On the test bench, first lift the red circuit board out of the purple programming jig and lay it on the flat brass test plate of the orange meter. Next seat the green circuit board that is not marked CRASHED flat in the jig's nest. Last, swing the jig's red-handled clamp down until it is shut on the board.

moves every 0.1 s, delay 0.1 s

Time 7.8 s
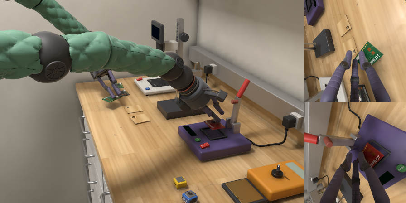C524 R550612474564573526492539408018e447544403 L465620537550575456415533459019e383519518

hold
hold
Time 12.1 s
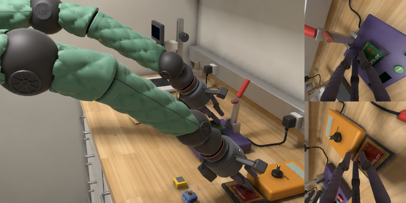C524 R559625413563573526492539408024e452535366 L550613475563575521492534406019e430533464

R489468486 L496514498504501501500
R481465476 L497512498504501500500
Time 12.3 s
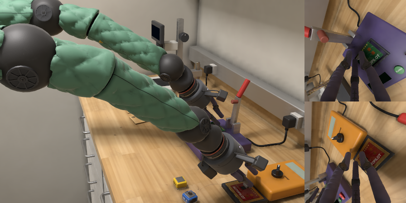C524 R558621412564573526493539408024e450531364 L550616474562575523491536407019e431535463

R476464468 L497510499502500500500
R474466466 L498508499501500500504
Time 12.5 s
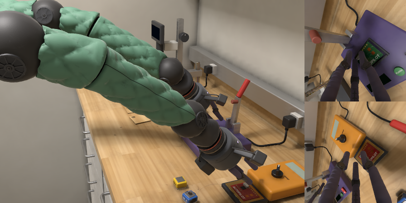C524 R556616409564572526493539408038e448529363 L550617474562575524491537408019e431536463

R477471469 L498505500
R482477475
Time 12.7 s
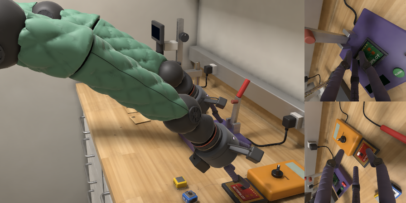C524 R552611403564572526493539408058e445522358 L549619474562575524491538408019e431537463

R488485485
hold
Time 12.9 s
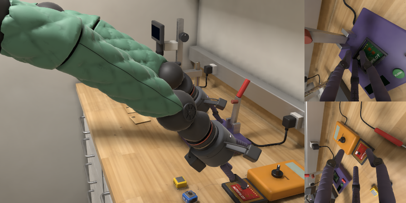C524 R549608399564572526493539408058e442517355 L549620474562575524491538408024e431538463

hold
hold
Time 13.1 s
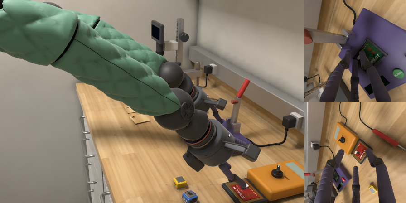C524 R548607398564572526493539408058e441515354 L549620474562575524491538408023e431538463

L498498501
hold
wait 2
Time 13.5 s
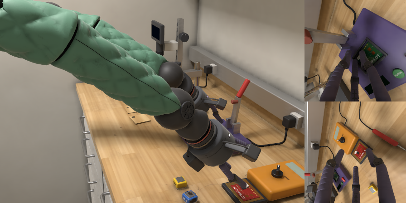C524 R548607398564573526493539408058e441515353 L549620474562575524491538408023e431538463

L498488501
L496478500500500500519
L491463498
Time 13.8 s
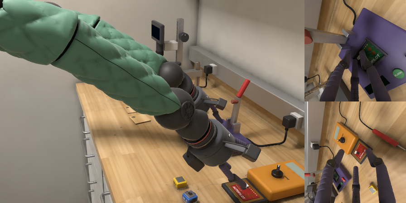C524 R548607398564573526493539408058e441515353 L549619474562575524491538408024e431538463

L487454495500500499500
L490445496500500497500
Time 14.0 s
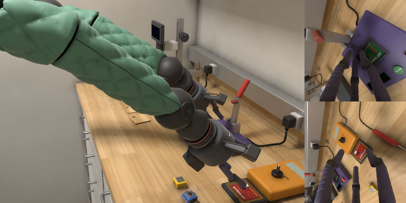C524 R548607398564573526493539408058e441515353 L548613474562574524491538408024e429531463

L499440498500501495500
L513441502500502492500
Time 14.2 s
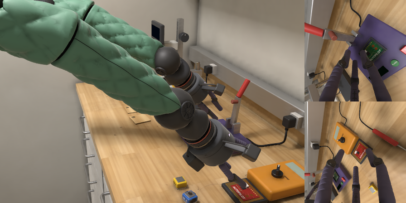C524 R548607398564573526493539408058e441515353 L547606473563574524491538408034e427527463

L526443504501503489500
L533448505501503488500
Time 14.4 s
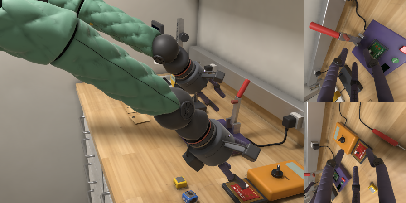C524 R548607398564573526493539408058e441515353 L548597473566571524492538408042e425523464

L534453506501503488500
L529461506500502490500
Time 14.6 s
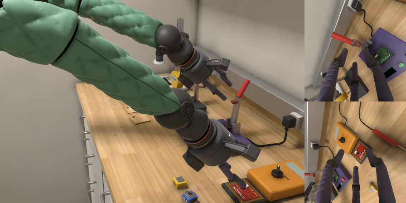C524 R548607398564573526493539408058e441515353 L553589474571567523493539408042e426522463

L521470505500502492500
L512480503500501494500
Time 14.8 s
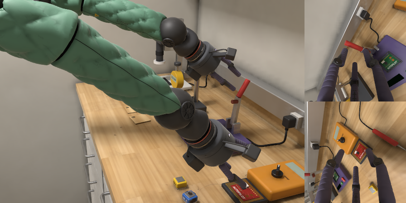C524 R548607398564573526493539408058e441515353 L559582475575563522494540409042e428523463

L505489502
hold
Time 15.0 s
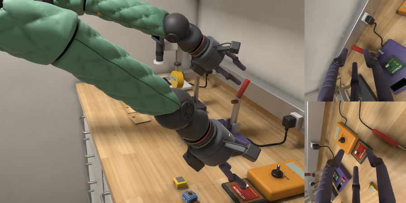C524 R548607398564573526493539408058e441515353 L562578475577560522494540409042e428523463

hold
hold
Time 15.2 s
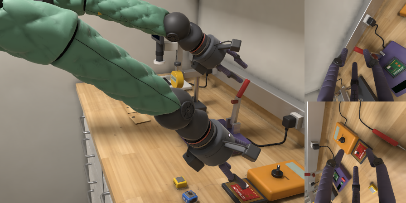C524 R548607398564573526493539408058e441515353 L562578475578559521495540409042e428524463

L503502502
L509506503
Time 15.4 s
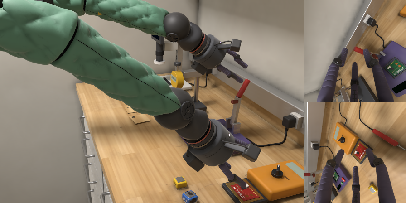C524 R548607398564573526493539408058e441515353 L563578475578559521495540409042e429524463

L513510505
L516511505
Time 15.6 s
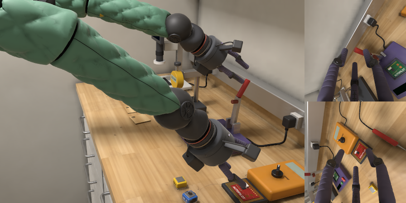C524 R548607398564573526493539408058e441515353 L564579476578559521495540409042e430525463

L515510505
L513508505
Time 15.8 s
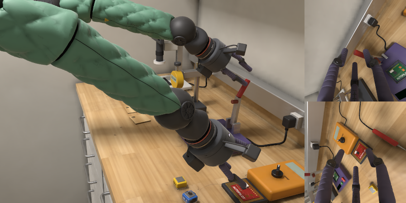C524 R548607398564573526493539408058e441515353 L567581477578559521495540409042e432529462

L508506504
hold
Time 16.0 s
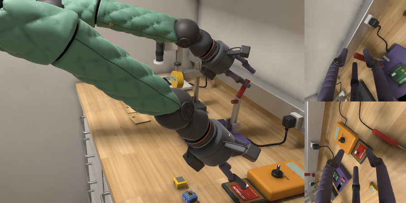C524 R548607398564573526493539408058e441515353 L570582477578559521495540409042e434533462

hold
L498499500500499500474
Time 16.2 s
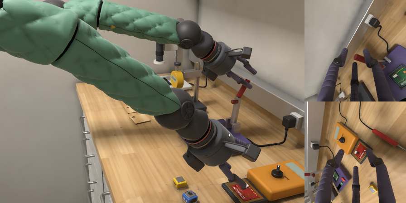C524 R548607398564573526493539408058e441515353 L571583478578559521495540409042e436536461

L497498500
hold
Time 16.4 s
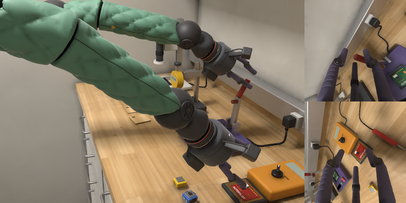C524 R548607398564573526493539408058e441515353 L571583478578559522495540409042e436536461

hold
hold
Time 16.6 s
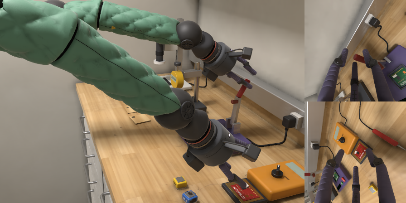C524 R548607398564573526493539408058e441515353 L571583478578559522496540409035e436536461

hold
L496498500
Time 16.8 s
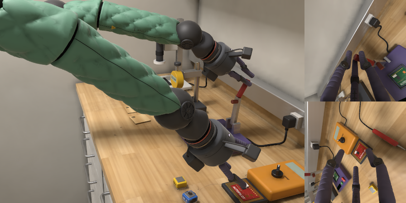C524 R548607398564573526493539408058e441515353 L571583478578559522496540409020e436536461

L488497497
L477496493500500501496
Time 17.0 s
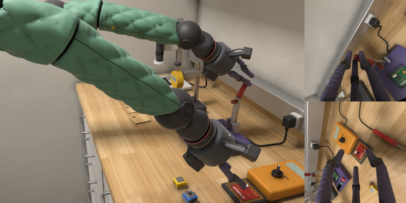C524 R548607398564573526493539408058e441515353 L571583478578559522496540409020e436536461

L462498488500500502500
L450502484499500504500
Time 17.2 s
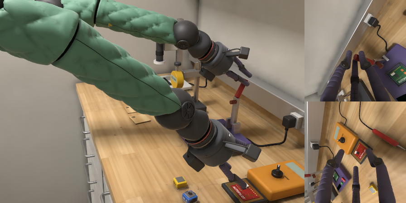C524 R548607398564573526493539408058e441515353 L567583476578559522496540409020e434533462

L444510482499499504500
L442518482498499505500
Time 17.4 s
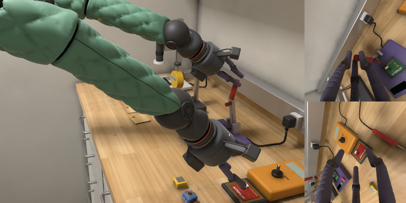C524 R548607398564573526493539408058e441515353 L560583474577560522495540409020e429525463

L445528483498499505500
L449536484498499505500
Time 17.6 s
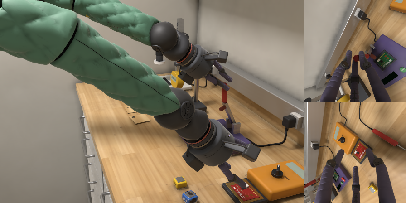C524 R548607398564573526493539408058e441515353 L551585471576561522495540408020e423520463

L456542486499499505500
L463545489499499505500
